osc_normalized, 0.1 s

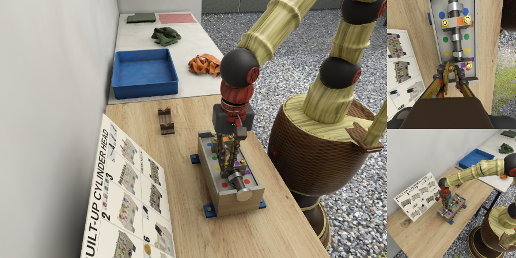R 524 251 160, 0 0 -100, -100 8 0, 15. Base. Camera 713 703 659, -16 -76 -63, -98 19 1

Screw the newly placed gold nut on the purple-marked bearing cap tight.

[0.000, 0.000, 0.000, 0.000, 0.000, 0.000, 0.57, 0.000, 0.000, 0.000]
